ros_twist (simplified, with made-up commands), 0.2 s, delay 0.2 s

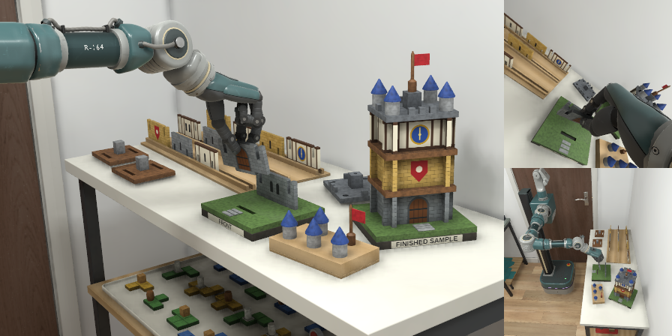R 529 -459 130, 19 0 -98, 98 -1 19, 3, tips 15 35 124, 23 51 126, 7 54 125, -10 42 56, -22 42 51. Base. Camera -111 -1461 438, 53 80 -28, 83 -56 -4

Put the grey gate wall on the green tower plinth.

twist: {linear: {x: -0.004, y: -0.007, z: -0.082}, angular: {x: 0.00, y: 0.00, z: 0.00}}
gripper: {position: 0.000}
thumb: {thumb_x: 0.000, thumb_y: 0.000, thumb_z: 0.000}
index: {index_x: 0.000, index_y: 0.000, index_z: 0.000}
middle: {middle_x: 0.000, middle_y: 0.000, middle_z: 0.000}
ring: {ring_x: 0.000, ring_y: 0.000, ring_z: 0.000}
little: {little_x: 0.000, little_y: 0.000, little_z: 0.000}
cmd_vel: {linear: {x: 0.000, y: 0.000}, angular: {z: 0.00}}
